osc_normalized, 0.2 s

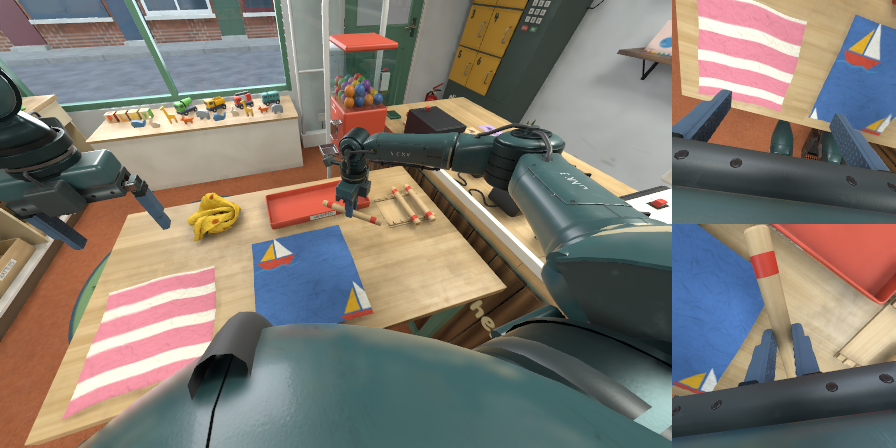R 532 -232 895, 1 -1 -100, 68 -73 1, 19. L 439 216 1087, 0 0 -100, 0 -100 0, 110. Base. Head -20 48. Camera 103 -27 1360, 63 -23 -74, -34 -94 0

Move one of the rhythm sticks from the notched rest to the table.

[-0.035, 0.187, -0.051, 0.002, 0.010, 0.207, 0.78, 0.000, 0.000, 0.000, 0.000, 0.000, 0.000, -1.00, 0.000, 0.000, 0.000, 0.000, 0.000]
